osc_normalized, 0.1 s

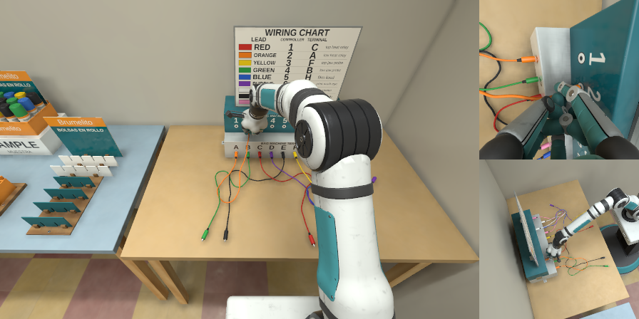R 764 142 977, 41 11 -91, 51 -85 13, 8, tips 0 25 106, 8 -12 150, 0 1 143, 4 -10 126, 23 9 80. Base. Head 0 45. Camera 23 188 1557, 71 0 -71, 0 -100 0

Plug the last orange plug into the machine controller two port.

[0.000, 0.000, 0.000, 0.000, 0.000, 0.000, 0.67, 0.000, 0.000, 0.000, 0.000, 0.000, 0.000, 0.009, 0.009, 0.009, 0.000, 0.000, 0.000, 0.000, 0.000, 0.000, 0.000, 0.000, 0.000, 0.000, 0.000]
